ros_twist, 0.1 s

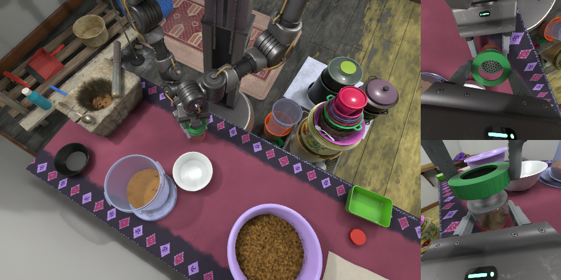R 366 43 740, 61 76 -21, 78 -62 0, 69. L 364 41 815, 0 0 -100, -53 85 0, 79. Base. Camera 684 230 1614, -33 -13 -94, -36 93 0

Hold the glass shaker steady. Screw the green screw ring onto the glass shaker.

right_twist: {linear: {x: 0.000, y: 0.000, z: 0.000}, angular: {x: 0.00, y: 0.00, z: 0.00}}
right_gripper: {position: 0.059}
left_twist: {linear: {x: 0.001, y: -0.002, z: -0.051}, angular: {x: 0.00, y: 0.00, z: 0.00}}
left_gripper: {position: 0.069}
cmd_vel: {linear: {x: 0.000, y: 0.000}, angular: {z: 0.00}}
